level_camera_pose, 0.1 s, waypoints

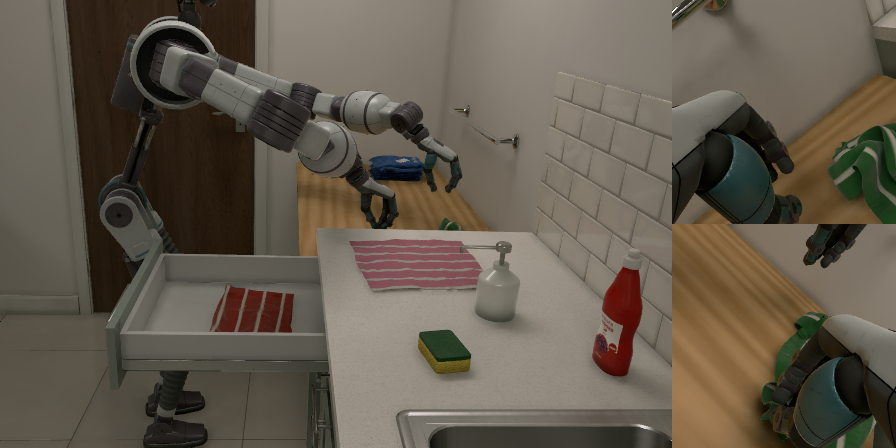R 161 646 1857, 6 100 2, 93 -6 35, 0, tips 23 50 150, 29 70 153, 6 71 153. L 372 552 1990, 7 100 -2, -99 7 12, 26, tips 21 -35 153, 30 -81 155, 6 -81 154. Base. Camera 1503, 2 33 94, 100 -5 0
R540661714506600502593494535000t500500500i500500500m500500500 L593638748507600498401507512026t500500500i500500500m500500500 B500500500

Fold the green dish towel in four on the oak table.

R540661714506600502593494535001t500503499i500499500 L598644741511599498402511516026t500501500 B499500500
